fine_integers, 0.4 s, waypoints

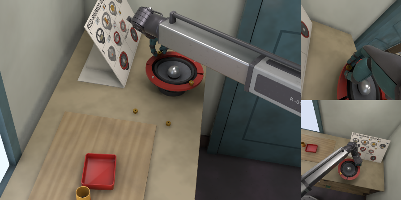R 762 -380 115, 0 -1 -100, -45 -89 1, 24, tips 15 28 121, 23 67 123, 6 67 123, -9 32 79, -18 32 70. Base. Camera 383 818 1059, 23 -68 -70, -92 -37 7
76167,-38008,11529,30513,-7185,-14,2382,1530,2788,12144,2344,6688,12274,636,6652,12299,-860,3162,7851,-1793,3217,7040,0,0,0

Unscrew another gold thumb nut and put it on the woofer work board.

76156,-37984,11506,30518,-7209,-81,1732,1530,3188,12144,2344,6388,12274,636,6152,12299,-861,3123,7715,-1744,3232,7083,8,0,1
